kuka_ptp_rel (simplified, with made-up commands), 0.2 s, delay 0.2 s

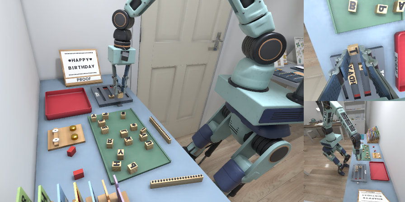R joints 14 37 -6 100 9 41 -136, 525 -150 90, 5 3 -100, 93 36 6, 23. Torso joints 358. Base. Camera 546 547 427, -21 -85 -48, -98 19 9

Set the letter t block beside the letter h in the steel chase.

PTP_REL {A1 4.82, A2 3.85, A3 -0.06, A4 -6.98, A5 0.85, A6 3.30, A7 -3.00}
GRIP(12.9)
SET_torso({t1 0.8})
